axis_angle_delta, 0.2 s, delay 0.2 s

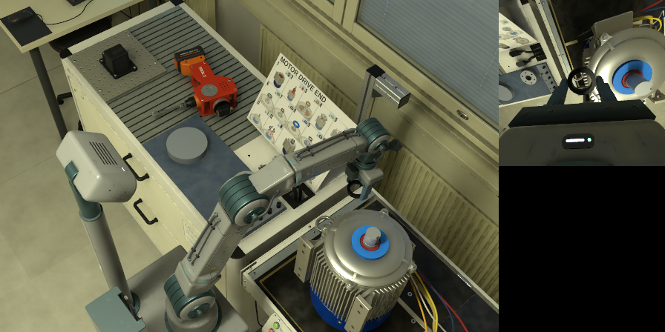R 562 -96 425, 0 0 -100, -19 -98 0, 54. Base. Camera -273 -620 1798, 38 45 -81, 78 -63 2

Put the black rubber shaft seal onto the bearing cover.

position: -4.3 -9.5 1.7; rotation: -0.89 0.34 -0.30 0.2; gripper: 5.4
base: 0.0 0.0 0.0
